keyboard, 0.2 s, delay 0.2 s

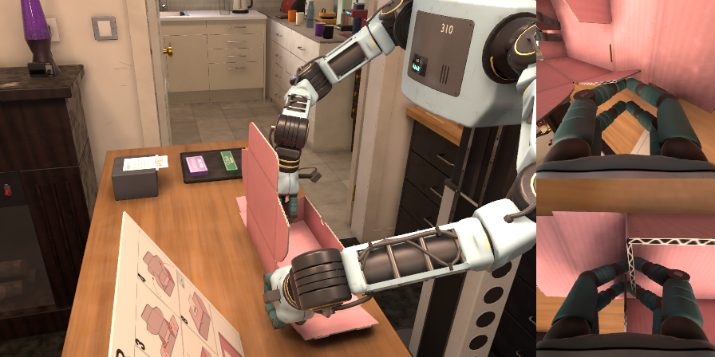R 27 552 876, -13 99 -4, 30 0 -95, 0, tips 17 2 127, 19 15 128, -19 7 126, -19 -7 126. L 26 531 576, -21 75 63, 20 66 -72, 0, tips 18 7 130, 19 -6 131, -19 -6 130, -19 7 130. Base. Camera 570, 1 45 89, 100 -1 0

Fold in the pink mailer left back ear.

R> r3 L> d7 w17 k1 j2
